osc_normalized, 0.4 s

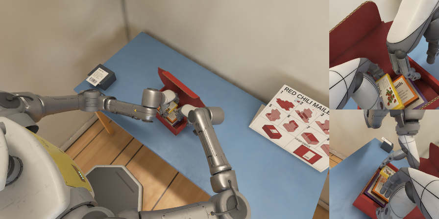R 621 -113 918, 0 0 -100, 0 100 0, 32, tips 15 26 134, 24 75 135, 6 75 135, -12 75 132. L 624 -3 919, 0 0 -100, -100 1 0, 85, tips 10 1 134, 25 -100 136, 7 -100 135, -11 -100 131. Base. Camera 246 -297 1828, 34 29 -89, 70 -71 3

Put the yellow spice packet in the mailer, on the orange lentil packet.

[0.000, -0.002, -0.001, 0.000, 0.000, 0.000, 0.36, 0.000, 0.000, 0.000, 0.000, 0.000, 0.000, 0.000, 0.000, 0.000, 0.000, 0.000, 0.000, 0.096, 0.001, -0.192, -0.003, -0.005, 0.001, -0.35, 0.000, 0.000, 0.000, 0.000, 0.000, 0.000, 0.000, 0.000, 0.000, 0.000, 0.000, 0.000, 0.000, 0.000, 0.000]
